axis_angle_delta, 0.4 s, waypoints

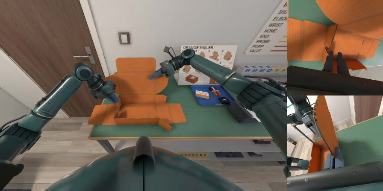R 563 -40 1051, -10 87 -49, 99 2 -16, 3. L 459 155 966, 9 -39 -92, 2 -92 39, 12. Base. Head 0 45. Camera 109 0 1354, 71 0 -71, 0 -100 0

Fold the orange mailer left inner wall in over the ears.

right position: -0.3 0.0 -1.6; rotation: -0.58 0.79 0.20 1.5; gripper: 0.0
left position: 0.6 10.3 0.9; rotation: -0.93 0.33 -0.15 9.2
base: 0.0 0.0 0.0
